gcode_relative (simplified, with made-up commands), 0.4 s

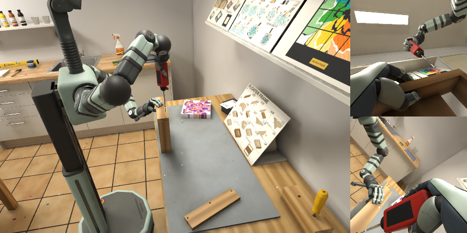R 391 -188 465, 2 16 -99, 27 95 16, 25, tips -17 18 97, 18 51 103, 5 61 105, -12 61 102. L 405 -74 231, 38 -92 -3, -5 1 -100, 12, tips 14 -27 104, 19 -51 105, 5 -52 105, -11 -52 102. Base. Camera 107 -1084 816, 31 79 -53, 92 -40 -7

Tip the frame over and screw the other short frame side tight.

T1 G91 G1 X0.1 Y2.5 Z-0.6 A0.0 B0.0 C0.0 S10.2
T2 G91 G1 X0.0 Y0.0 Z0.0 A0.0 B0.0 C0.0 S0.0
